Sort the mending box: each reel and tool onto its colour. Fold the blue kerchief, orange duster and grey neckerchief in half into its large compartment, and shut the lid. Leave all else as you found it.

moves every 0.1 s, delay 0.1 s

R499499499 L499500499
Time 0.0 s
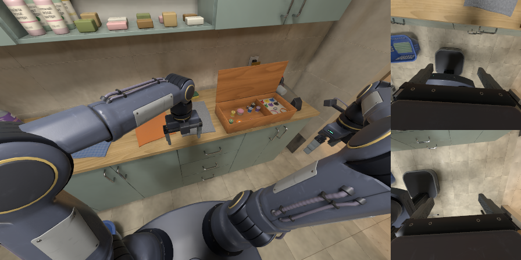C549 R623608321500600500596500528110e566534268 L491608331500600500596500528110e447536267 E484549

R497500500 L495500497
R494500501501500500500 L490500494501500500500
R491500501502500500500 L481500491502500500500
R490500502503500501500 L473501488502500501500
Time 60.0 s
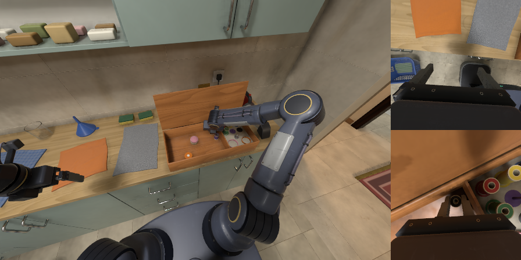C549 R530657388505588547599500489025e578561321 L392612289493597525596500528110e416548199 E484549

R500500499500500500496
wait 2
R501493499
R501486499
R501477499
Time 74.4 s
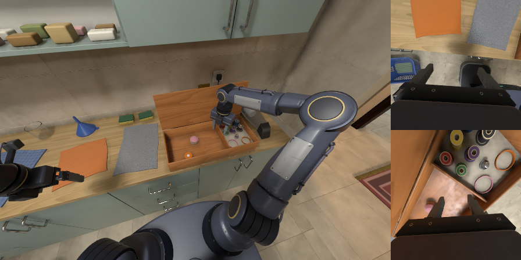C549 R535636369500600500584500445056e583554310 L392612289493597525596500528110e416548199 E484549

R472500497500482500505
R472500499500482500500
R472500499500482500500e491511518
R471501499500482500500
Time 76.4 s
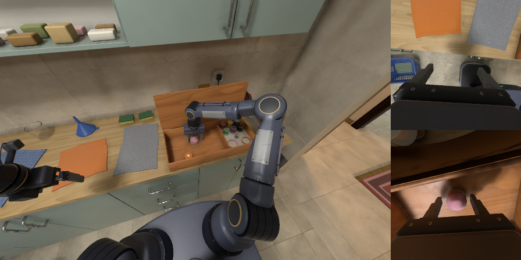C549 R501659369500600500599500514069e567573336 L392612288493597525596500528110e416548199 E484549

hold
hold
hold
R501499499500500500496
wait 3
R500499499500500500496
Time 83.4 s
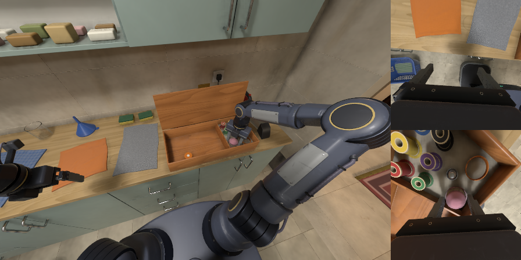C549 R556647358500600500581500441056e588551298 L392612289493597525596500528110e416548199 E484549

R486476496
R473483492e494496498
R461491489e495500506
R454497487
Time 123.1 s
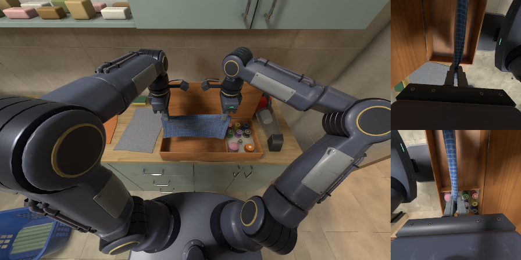C553 R533604345500600500501500600006e595557299 L472604345500600500499500400007e460531269 E500553

hold
hold
hold
hold
hold
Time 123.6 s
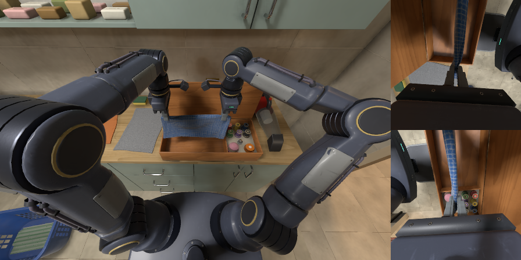C553 R533604345500600500501500600006e595557299 L472605345500600500499500400007e460531269 E500553

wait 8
R500500502502500500500 L499500502502500500500
R500501505504500500500 L499501505504500500500
R500502508506500500500 L500502508506500500500
R500502510507500500500 L500502510507500500500
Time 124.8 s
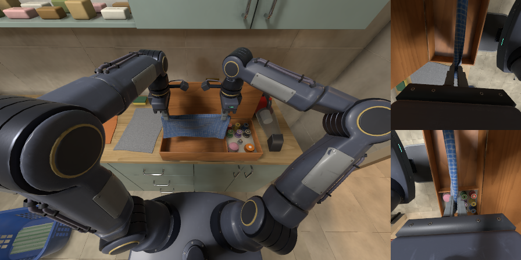C553 R533605346500600503501497600006e595557298 L472605347500600502499502400007e460531269 E500553

R500502512509500500500 L499503512508500500500
R500503513510500500500 L499503513509500500500
R500503513509500500500 L500503514510500500500
R500503513509500500500 L500502513510500500500
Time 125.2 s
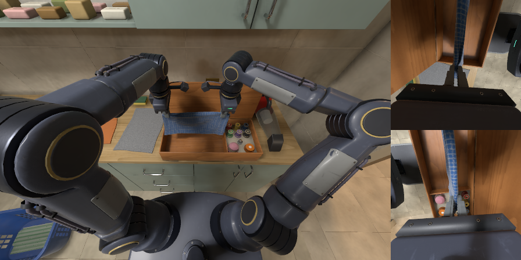C553 R533606352500599515501485599006e596556297 L472606352500599514499514401007e460531268 E500553

R500503514510500500500 L500503513510500500500
R500502513510500500500 L500502513510500500500
R500502513509501500500e502501500 L499503514510500500500
R500502513509501500500e502502501 L499502514509500500500
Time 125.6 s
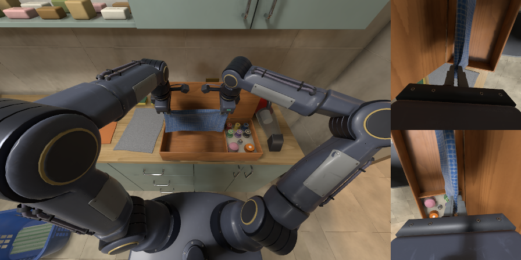C553 R533608358500596529501471596006e597555295 L472608358500596528499528404007e460531267 E500553

R500504513510500499500 L500504513509500500500
R500504512509500499500 L500505512510501500500
R500506510508500500500 L500506510509501500500
R500509508507500500500 L499508509507500500500
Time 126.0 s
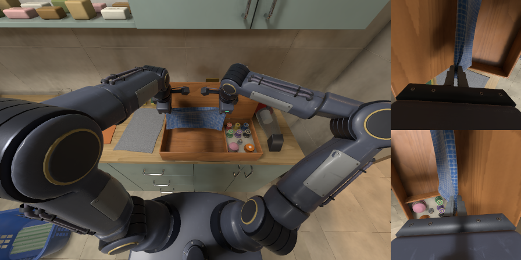C553 R533610364501591541501459591006e597556295 L473610364500592540499540409007e460531267 E500553

R500511506505500500500 L499511507505500500500
R499512505 L499512505e509502506
R500514504 L499514503e509503508
R500515503 L500515503
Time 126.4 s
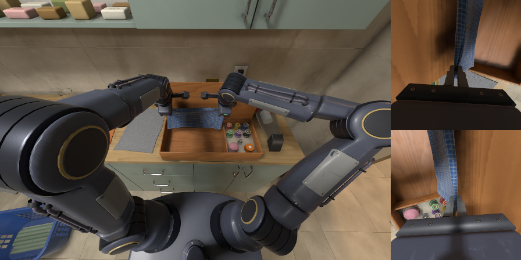C553 R533615368501588547501453588006e598557296 L472615368500588547499547412007e463532269 E500553

R500516502 L500516502
R499518502 L500518502
R499518502 L499518502
R500517502e502510509 L499517502
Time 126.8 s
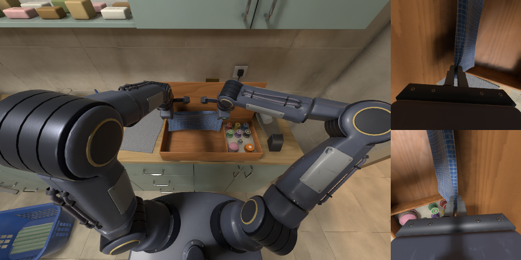C553 R533622369500588547501453588006e598559299 L473622370500589546499546411007e465533273 E500553

R500513501 L500513501
R500510500 L499510500
hold
hold
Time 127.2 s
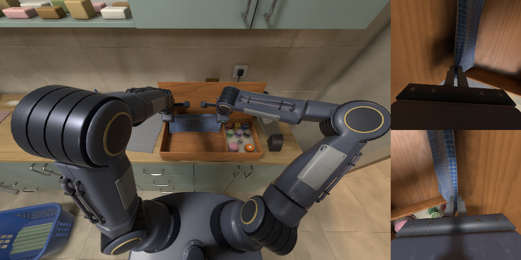C553 R533628370500588547501453588006e598562302 L473628370500589546499546411007e466534277 E500553

R500499499 L500499500
hold
hold
hold
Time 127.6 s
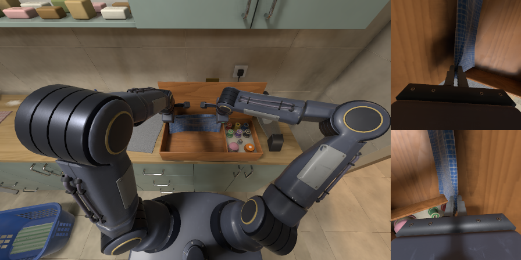C553 R533629370500588547501453588006e598562302 L473629371501589547499547411007e467534277 E500553

hold
hold
hold
R499499500
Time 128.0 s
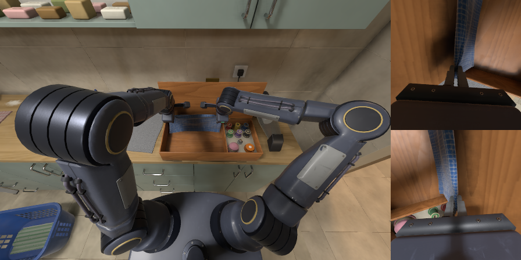C553 R533629370500588547501453588006e598562302 L473629371501589547499547411007e467534277 E500553

R499497503500500499500 L499499502
R500496506 L499499506501500499500
R500496506500500498500 L499500507501500498500
R500497505 L500501505500500498500
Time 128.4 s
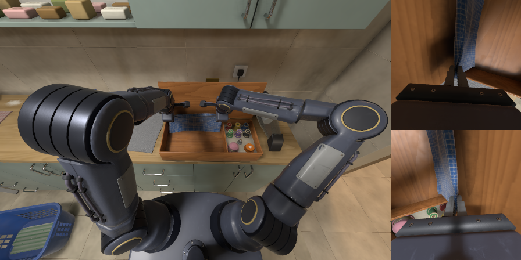C553 R533628372501588547501453588006e598562303 L473629372501588547499547412007e466535279 E500553

R499500501501500498500 L500503501500500498500
R500503497 L500506497
R500504493500500499500 L499506493501500499500
R500503491500500499500 L500505491
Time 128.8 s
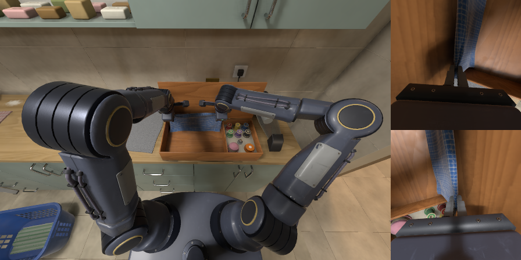C553 R533628373503588547499453588006e596562304 L473630373503588547500547411007e465535280 E500553

R500502489 L500503488
R500502486 L499502486
R500501485 L499501486
R499501485 L499501486
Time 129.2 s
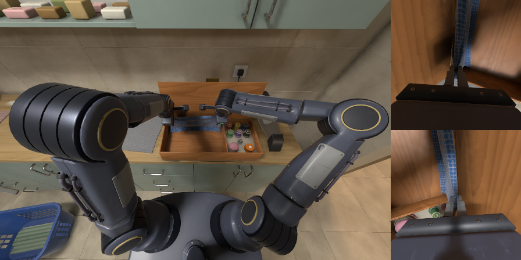C553 R533630368504588547499453588006e597561302 L473632369504588547500547412007e464534278 E500553

R499502486e503499497 L499502486
R500503486 L499503486500500500500
R500504487499500500500 L500503487
R500505487 L499504487499500500500
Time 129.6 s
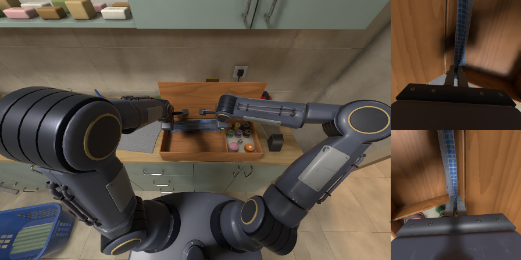C553 R533631363504588547499453588006e598560299 L472634363504588547500547412007e463533274 E500553

R500506488 L499506487
R499507488499500500500 L500507488
R499508488 L500507488499500501500
R500509488499500501500 L499508488
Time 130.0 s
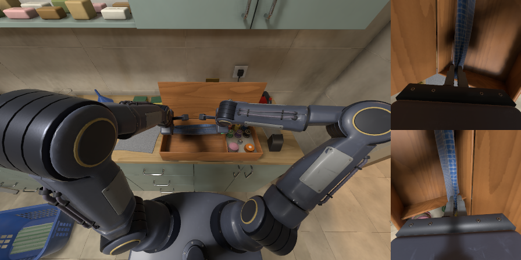C553 R533634358504589546499454589006e598559298 L473636358504589546500546411007e463532272 E500553

R500509488498500501500 L499508489498500501500
R500509489497500500500 L499508489498500500500
R499510489497500500500 L499509489497500500500
R499510488497500501500 L499509489497500501500
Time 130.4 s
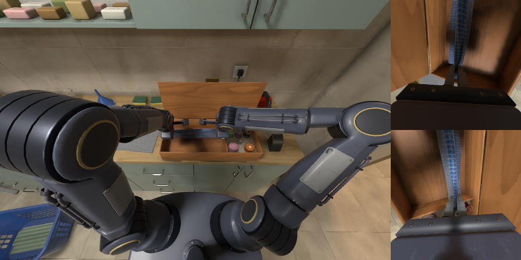C553 R533638353503590544500456590006e599559298 L472640353503590543500543410007e463532272 E500553

R500510489497500501500e504506503 L500509488497500501500
R500510489497500501500 L500508489497500500500
R500510490497500500500 L499508490497500500500e505502502
R499510490496500500500 L499509490497500501500e507502503
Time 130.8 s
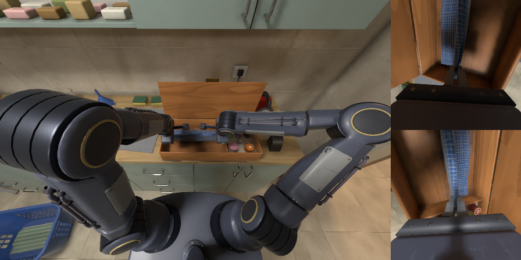C553 R533643349502592540500460592006e600561299 L472644349502592539500539408007e464533273 E500553

R499510490496501501500 L499509490496500501500e505502505
R500510491496501501500 L499509491495500501500e502502507
R500510492495500500500 L499509492495500501500e502502507
R500510493495500500500 L500508492495500501500e503502507
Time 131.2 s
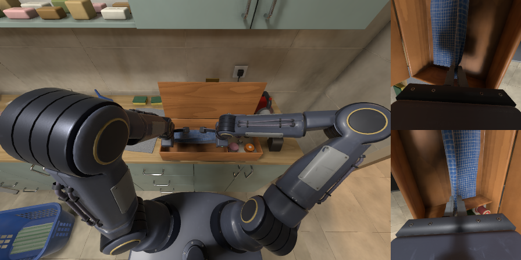C553 R533647345501594534501466594006e600563300 L472648345501594534499534406007e466533275 E500553

R500510493495500501500 L500508492495500500500e503502507
R499510492495500501500 L499509492495500500500e503503508
R499509492495500500500 L499509492495500501500e502503508
R500509492496500500500 L499508492495500501500e501503508
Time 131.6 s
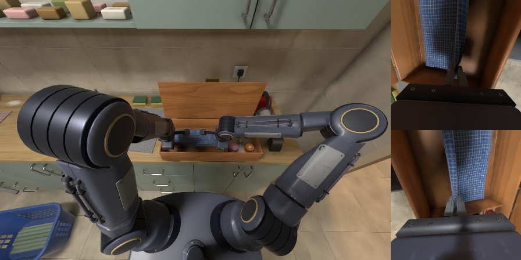C553 R533652342500596527501473596005e601566303 L472652342501596527499527404007e467535278 E500553

R500508493496500500500 L499507493496500500500e501503508
R500506494497500500500 L500506494497500500500
R499503496498500500500 L499504496498500500500
hold
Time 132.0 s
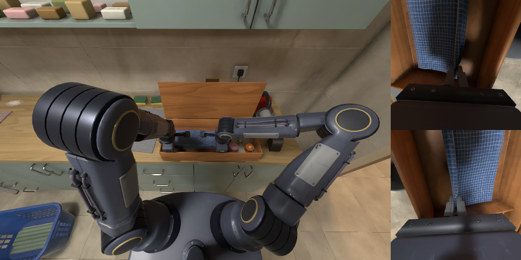C553 R533656339500598522501478598005e601568305 L472656340500598522499522402007e468535280 E500553

L499499499499500500500
L500499499
hold
hold
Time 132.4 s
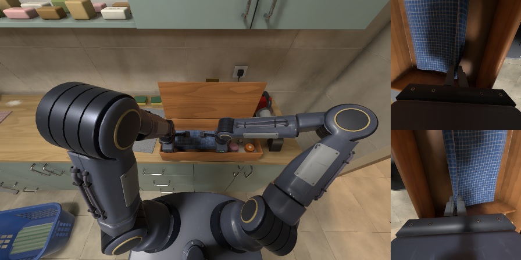C553 R533656339500598521501479598005e601568305 L472656339500598520499520402007e468536281 E500553

hold
hold
R500499499500500500510 L499499499500500500503
R500499499500500500504 L499499498
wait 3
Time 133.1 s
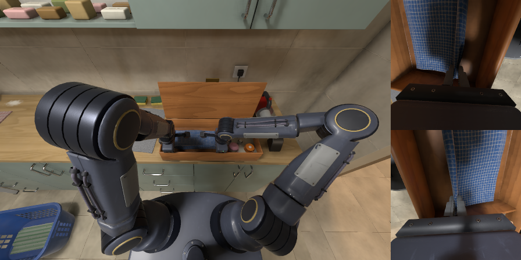C553 R533656339500598521501479598005e601568305 L472656339500598521499521402010e468536280 E500553

hold
hold
hold
R500499498500500500510 L500500499500500500509
L500499498
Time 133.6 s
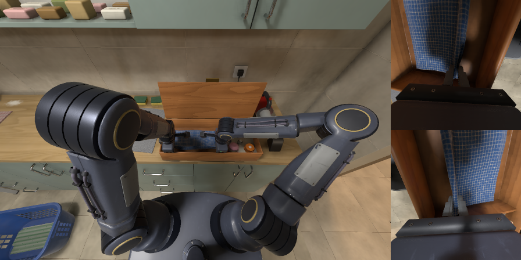C553 R533656339500598521501479598010e601568305 L472656339500598520499520402010e468536280 E500553

hold
hold
hold
hold
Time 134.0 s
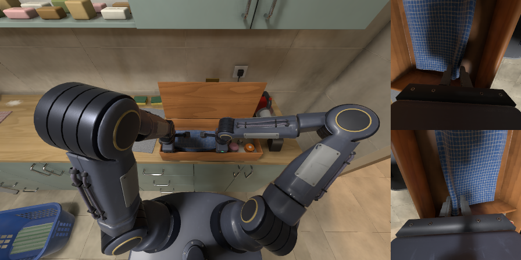C553 R533656339500598521501479598020e601568304 L472656339500598520499520402019e468535280 E500553

R499499499500500500510 L499500499500500500510
R499499498
L500499498
hold
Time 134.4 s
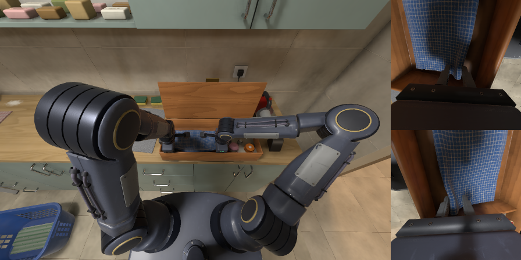C553 R533656338500598521501479598030e601568304 L472656339500598520499520402029e468536280 E500553

R500499499500500500504 L499498499500500500505
R500497498 L499498499
R499494498 L500495498499500500500
R499491497498500500500 L500491496498500500500
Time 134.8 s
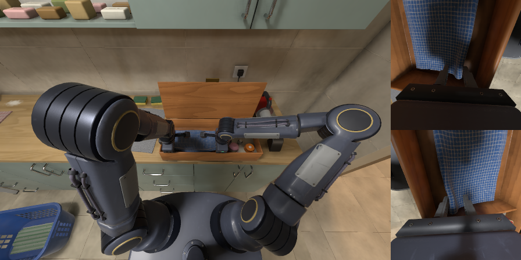C553 R533655338500598521501479598034e601567304 L472655338500598520499520402034e468535280 E500553

R500489496497500500500 L499488496498500500500
R500487496497500500500 L499487496497500500500
R500487496497500500503 L499487497497500500500
R500487497497500500500 L500487497497500500500
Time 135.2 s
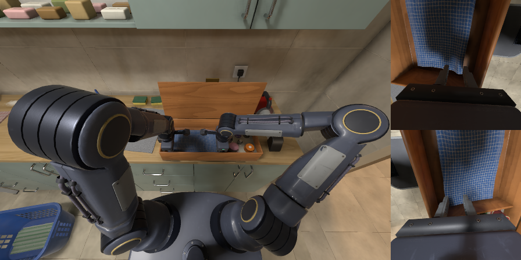C553 R533650337500599517501483599034e602565302 L472650337500599516499516401034e466534276 E500553

R499485497497500500506 L500486497497500500506
R499483497497500500500e501497496 L500483497497500500500
R499479497497500500509e501497495 L500479497497500500512
R500474497496500499500e500495494 L500474497496500500500
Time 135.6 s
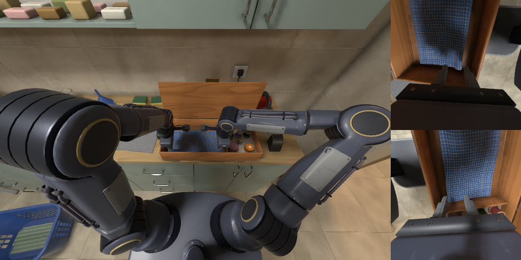C553 R533644336500599512501488599046e602563300 L472644336500599512499512401046e463533273 E500553

R500470497495500499507 L499471497495500500507
R499469497495500500500 L499469497494500500500e492497491
R499471497495500500504 L500471497495500500505e494498492
R500476497496500500500 L500476497496500500500e495498495
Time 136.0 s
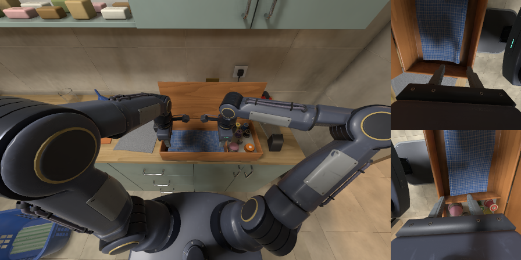C553 R533631335500600505501495600058e602560297 L472631336500600504499504400058e459531268 E500553

R500481497497500500500 L500481498497500500500e496499497
R500486498497500500500 L499486498498500500500
R499492499 L499492498498500500500
hold
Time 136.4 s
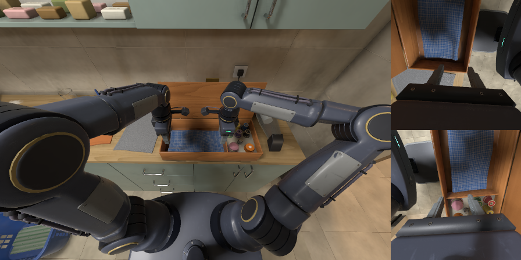C553 R533624335500600500501500600058e601559295 L472624335500600500499500400058e457531266 E500553

R500499499500500500503
hold
hold
hold
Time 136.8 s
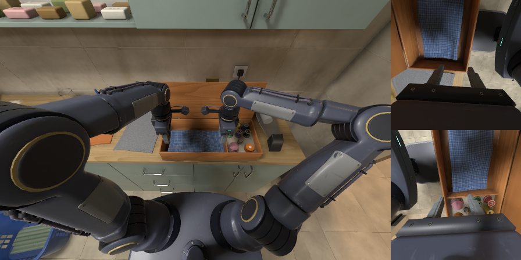C553 R533623334500600500501500600058e601559295 L472623335500600499499499400058e457531266 E500553

hold
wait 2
B500502500
B500508500
B500517500
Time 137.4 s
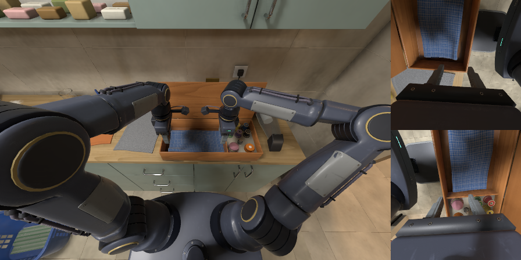C553 R533624334499600500501500600061e600559295 L472623335500600499499499400058e456531266 E500553

B500527500
B500536500
B500544499
B500550499
